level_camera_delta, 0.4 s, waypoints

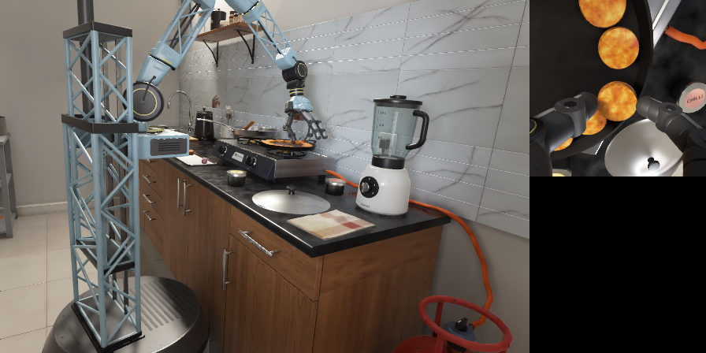R 165 148 1430, 17 98 -13, 79 -21 -57, 39, tips 0 -32 176, 30 101 174, 0 29 178, -30 100 173. Base. Camera 1157, 2 23 97, 100 -7 0

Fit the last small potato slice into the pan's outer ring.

R502516502501500500502t500499500i500500500m500501500r500501500
